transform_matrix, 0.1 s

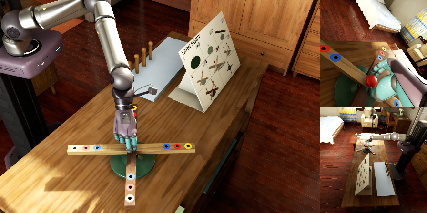R 635 -254 104, 0 2 -100, 40 -92 -1, 28, tips 16 26 124, 24 69 126, 6 69 125, -10 43 56, -22 42 51. Camera 929 -912 979, -20 69 -69, 96 29 2
matrix: 0.917 0.399 0.000 0.635 0.399 -0.917 0.016 -0.254 0.006 -0.014 -1.000 0.104; gripper: 0.028; thumb: 0.016 0.026 0.124; index: 0.024 0.069 0.126; middle: 0.006 0.069 0.125; ring: -0.010 0.043 0.056; little: -0.022 0.042 0.051

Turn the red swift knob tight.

matrix: 0.998 -0.061 0.000 0.637 -0.061 -0.998 0.003 -0.253 0.000 -0.003 -1.000 0.107; gripper: 0.013; thumb: 0.017 0.043 0.119; index: 0.022 0.057 0.122; middle: 0.006 0.059 0.122; little: -0.021 0.041 0.051
